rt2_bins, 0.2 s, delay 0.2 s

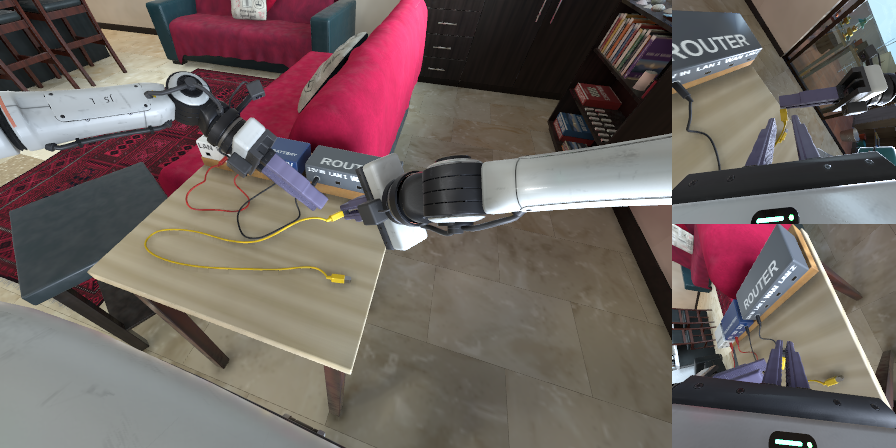R 499 140 104, 42 57 -71, -42 -57 -70, 7. L 474 199 129, 4 -79 -62, -41 -58 71, 30. Base. Camera 143 29 482, 62 24 -75, 37 -93 0

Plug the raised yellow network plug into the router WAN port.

0 128 128 128 128 128 128 255 129 121 123 128 128 128 196 128 128 128
